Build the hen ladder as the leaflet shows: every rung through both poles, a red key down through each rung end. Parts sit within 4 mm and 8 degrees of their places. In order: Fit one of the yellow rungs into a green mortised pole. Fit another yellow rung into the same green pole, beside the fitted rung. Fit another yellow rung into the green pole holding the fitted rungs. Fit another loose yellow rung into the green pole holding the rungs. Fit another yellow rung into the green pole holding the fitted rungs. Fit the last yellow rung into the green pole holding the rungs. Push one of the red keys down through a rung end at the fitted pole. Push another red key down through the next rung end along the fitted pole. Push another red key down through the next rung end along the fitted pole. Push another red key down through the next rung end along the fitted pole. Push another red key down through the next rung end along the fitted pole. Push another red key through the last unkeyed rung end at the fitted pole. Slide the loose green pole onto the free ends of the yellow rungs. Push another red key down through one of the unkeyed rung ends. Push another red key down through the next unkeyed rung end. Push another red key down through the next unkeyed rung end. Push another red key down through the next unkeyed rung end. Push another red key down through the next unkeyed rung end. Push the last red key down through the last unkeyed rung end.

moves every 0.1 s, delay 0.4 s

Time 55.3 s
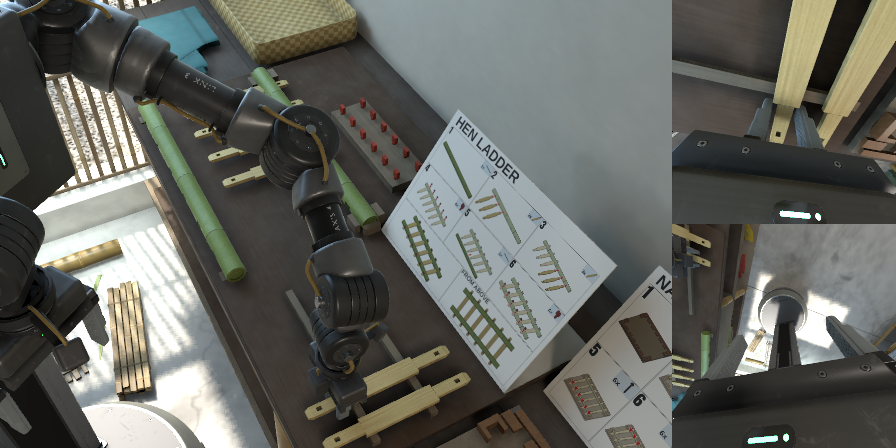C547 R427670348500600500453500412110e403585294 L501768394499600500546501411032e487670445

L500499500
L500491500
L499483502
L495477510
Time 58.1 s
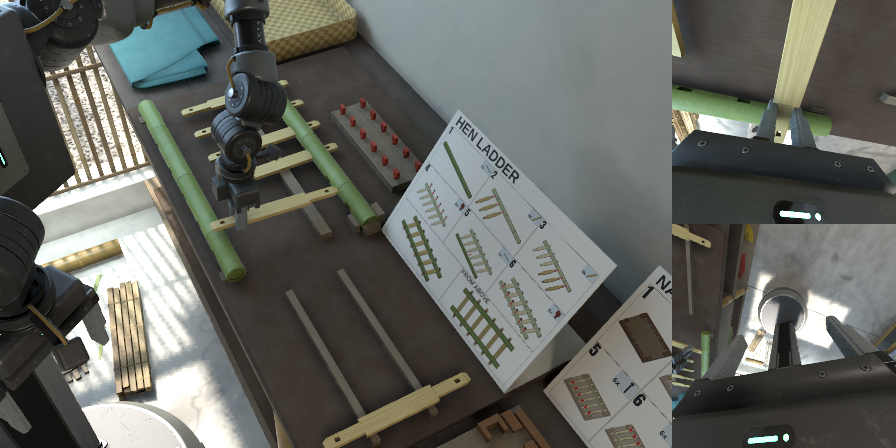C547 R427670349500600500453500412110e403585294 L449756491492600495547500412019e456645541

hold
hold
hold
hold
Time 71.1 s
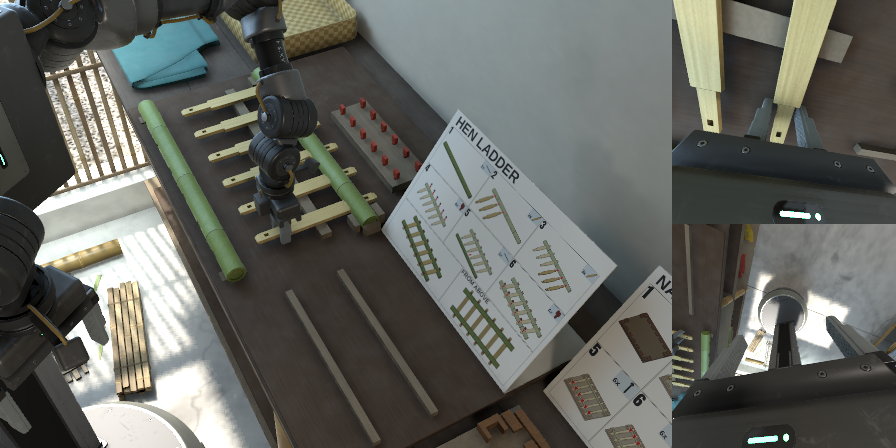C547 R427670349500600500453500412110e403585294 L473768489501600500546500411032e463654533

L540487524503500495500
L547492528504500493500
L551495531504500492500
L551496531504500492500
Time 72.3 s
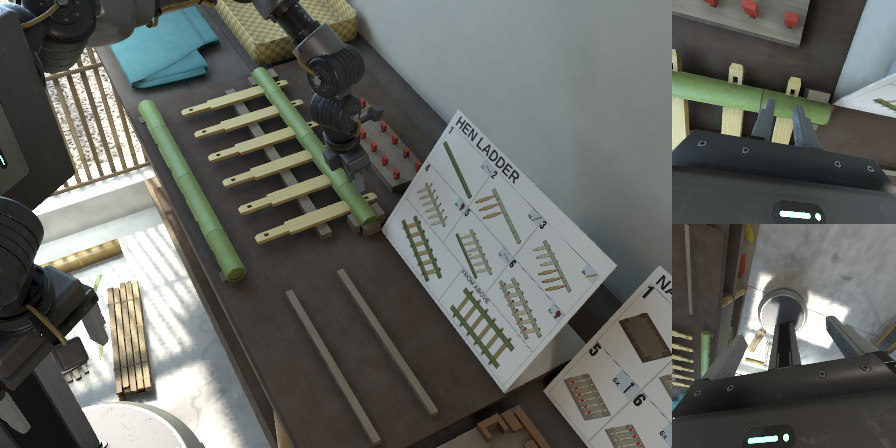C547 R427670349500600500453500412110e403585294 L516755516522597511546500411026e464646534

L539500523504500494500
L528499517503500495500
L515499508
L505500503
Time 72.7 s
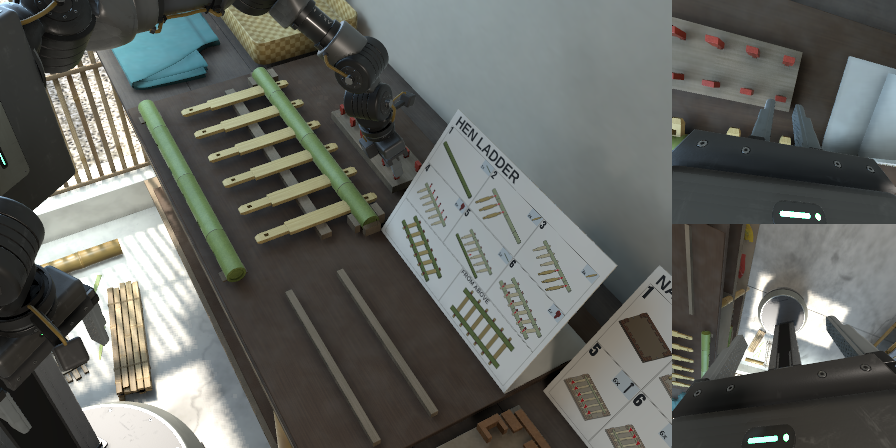C547 R427670349500600500453500412110e403585294 L537755529532593517547500412026e469651528

hold
hold
L499508500
L499516501
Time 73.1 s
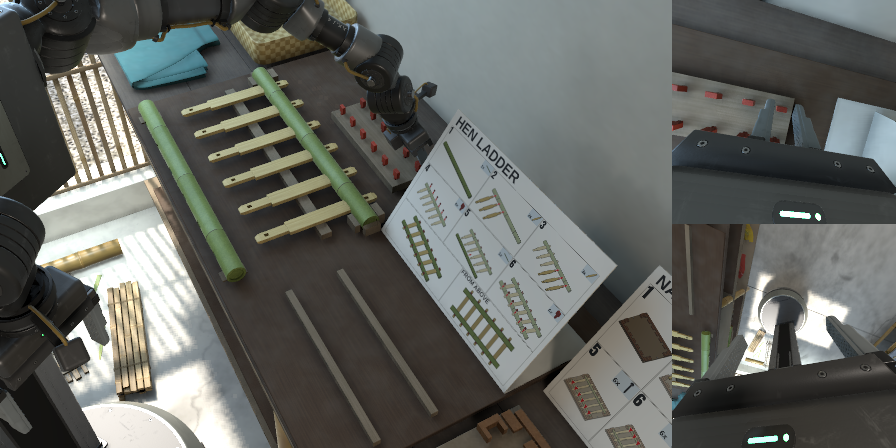C547 R427670348500600500453500412110e403585294 L547755535537591519546500411026e471654524

L500518501
L500513501
hold
L499502500
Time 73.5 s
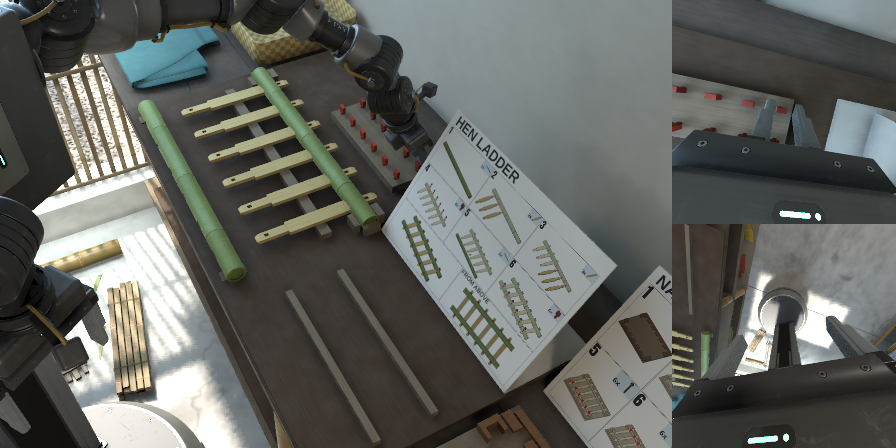C547 R427670349500600500453500412110e403585294 L546757535537591519546500411026e472656523

hold
L499500499500500500474
hold
hold
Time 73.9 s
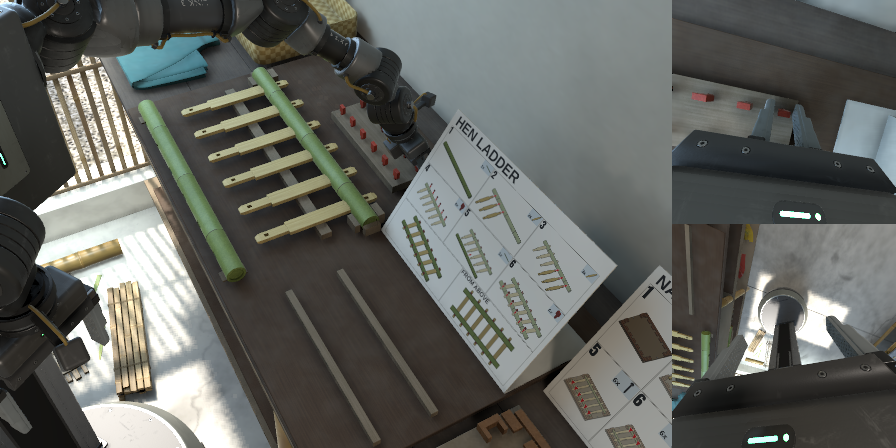C547 R427670349500600500453500412110e403585294 L547762535537591520546500411026e472659521

hold
L500492500
L500480500
L499472499
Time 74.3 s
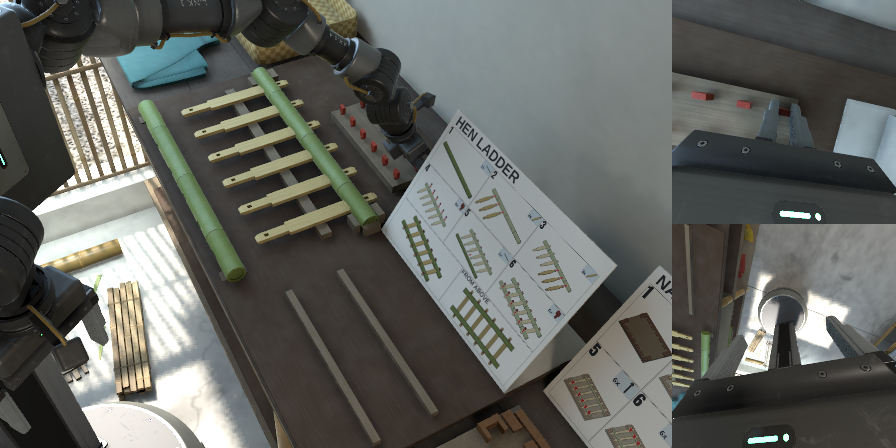C547 R427670348500600500453500412110e403585294 L546762535537591520547500411015e472659521

L495472497
L486480490
L474490481
L464500473
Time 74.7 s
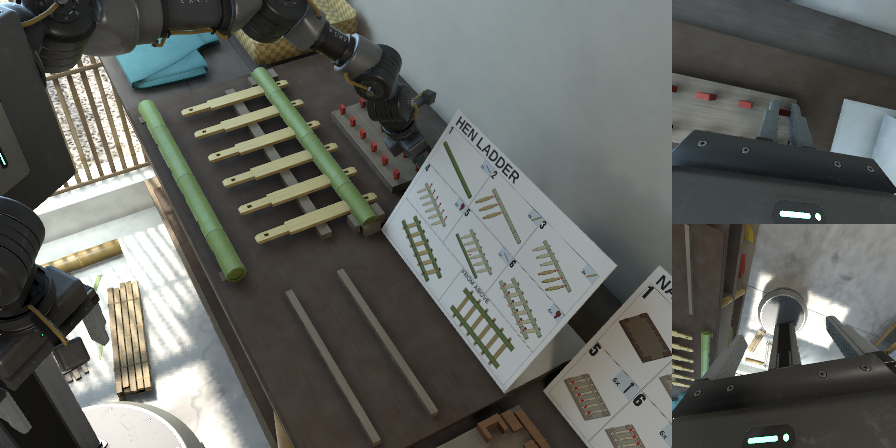C547 R427670349500600500453500412110e403585294 L546757535537591520547500411015e471654525

L459505470
L460507469
L462509471
L468509475
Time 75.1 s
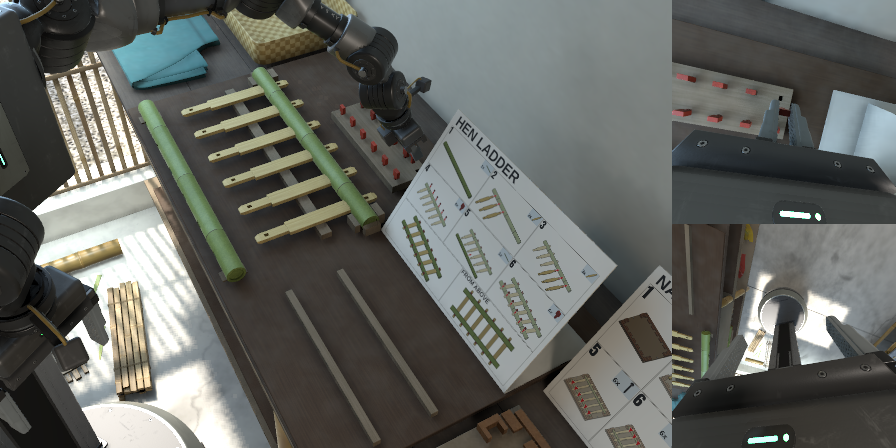C547 R427670349500600500453500412110e403585294 L539750529537591520546500411015e466648532

L474509481
L484506488
L492503495
L498501498
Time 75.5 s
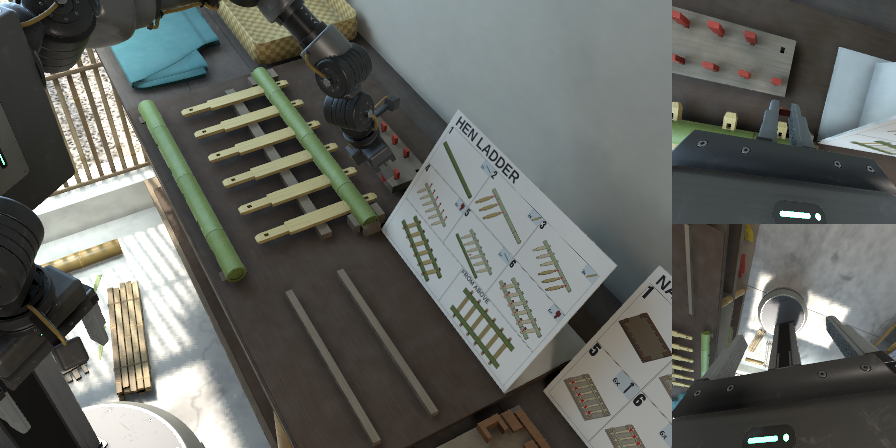C547 R427670348500600500453500412110e403585294 L523753517537591520546500411015e463647535

L500500500
hold
L501501500
L500503499
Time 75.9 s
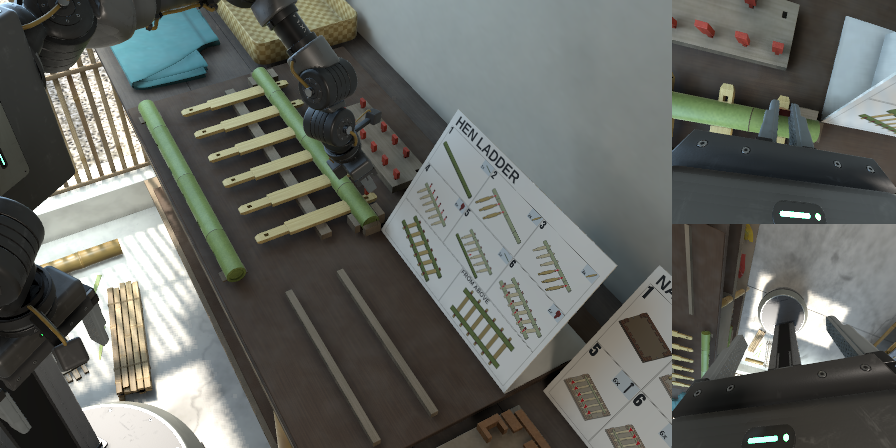C547 R427670349500600500453500412110e403585294 L517755513537591520546500411015e462648535

L499506499
L499508500
L500511500e504505495
L500515499e506506493
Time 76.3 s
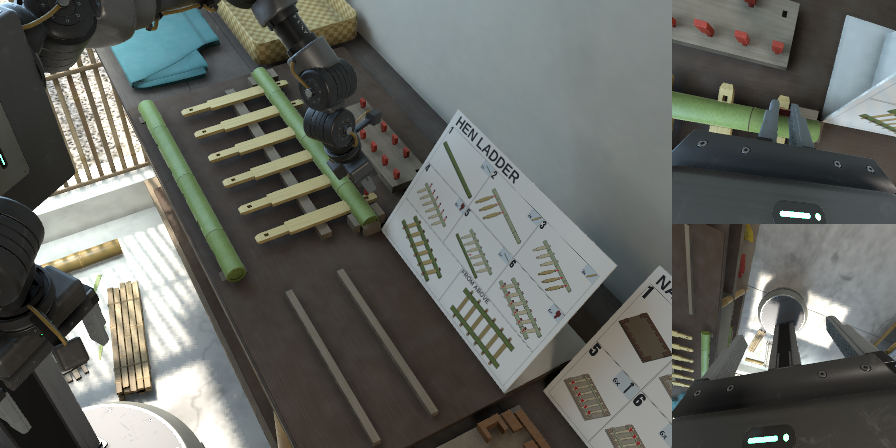C547 R427670348500600500453500412110e403585294 L518756513537591519547500411015e463649535

L500513499
hold
L500501500
hold
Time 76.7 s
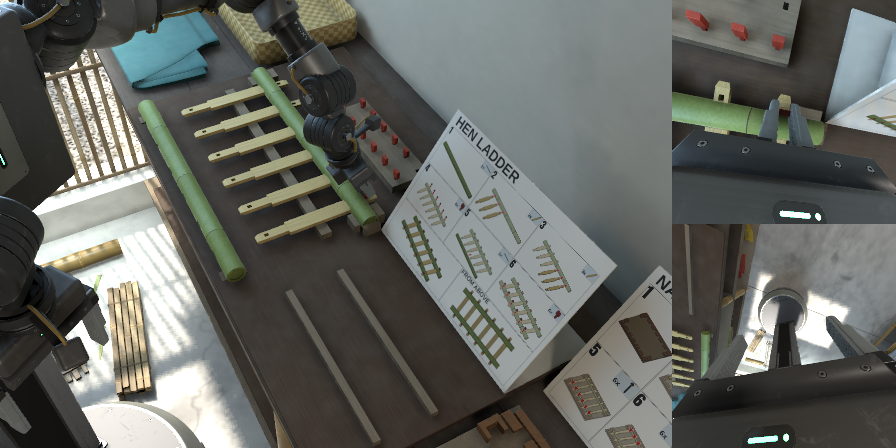C547 R427670349500600500453500412110e403585294 L517761513537591520547500411015e464651533

hold
L500500500500500500511
hold
hold
hold
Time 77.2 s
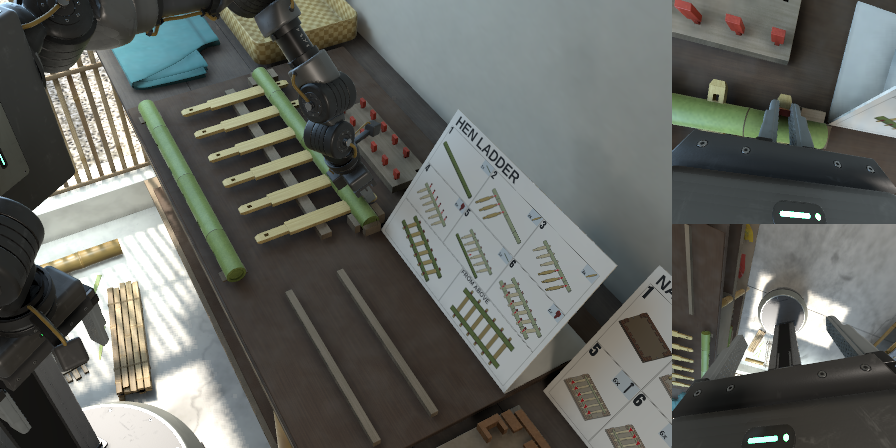C547 R427670348500600500453500412110e403585294 L517762513537591520547500411015e465652532

hold
L500492500
L500481500
L505478507
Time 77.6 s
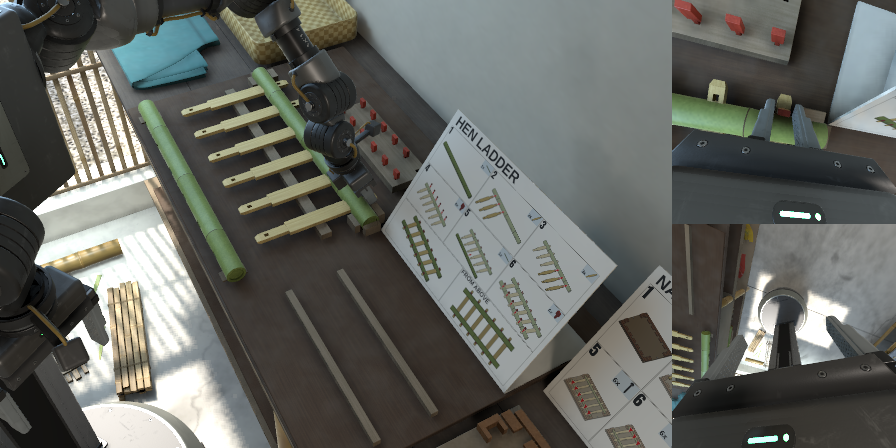C547 R427670348500600500453500412110e403585294 L517762513537591520547500411026e465652532

L511483517
L519491528
L525497536
L528501539
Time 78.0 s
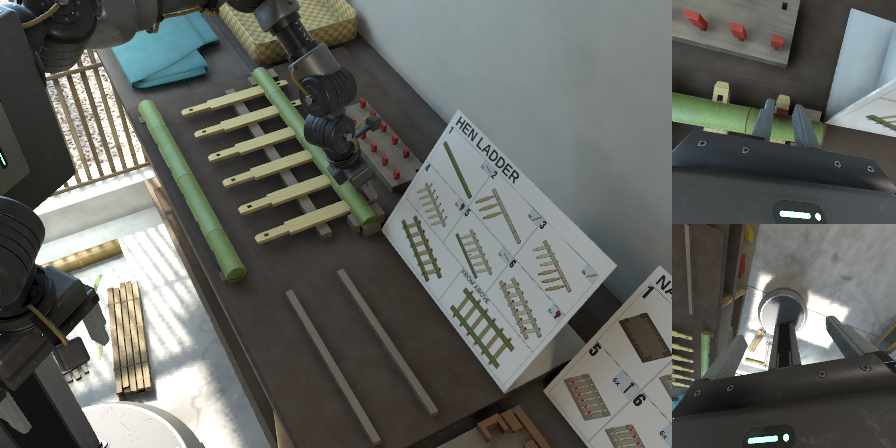C547 R427670348500600500453500412110e403585294 L518757513537591520546500411026e463648534

L529502541
L528502539
L526500538
L522500531
